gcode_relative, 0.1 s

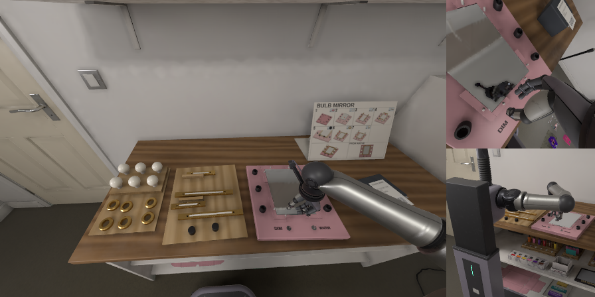R 359 -269 86, -1 44 -90, -7 -90 -44, 29, tips 13 18 104, 20 60 105, 5 60 105, -9 34 55. Base. Head -3 43. Camera 132 -7 599, 73 -4 -68, -5 -100 0

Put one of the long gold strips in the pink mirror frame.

G91 G1 X7.2 Y21.8 Z-0.2 A-1.8 B-0.7 C6.8 S30.6
